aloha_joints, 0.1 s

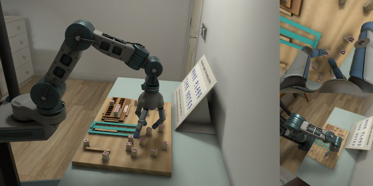R joints 40 -34 25 96 0 60 30, 592 -144 80, 0 0 -100, 82 -57 0, 25, tips 0 -22 157, 124 0 139, 0 22 157, -124 0 138. Torso joints 541. Base. Camera 427 -978 635, 13 89 -43, 99 -12 3
[0.695, -0.602, 0.430, 1.674, -0.001, 1.039, 0.515, 0.16, 0.000, -0.022, 0.157, 0.124, 0.000, 0.139, 0.000, 0.022, 0.157, -0.124, 0.000, 0.138, 0.541, 0.000, 0.000, 0.000]

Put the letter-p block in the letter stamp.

[0.734, -0.655, 0.461, 1.679, -0.001, 1.002, 0.528, 0.16, 0.000, -0.022, 0.157, 0.124, 0.000, 0.138, 0.000, 0.022, 0.157, -0.123, 0.000, 0.138, 0.540, 0.000, 0.000, 0.000]
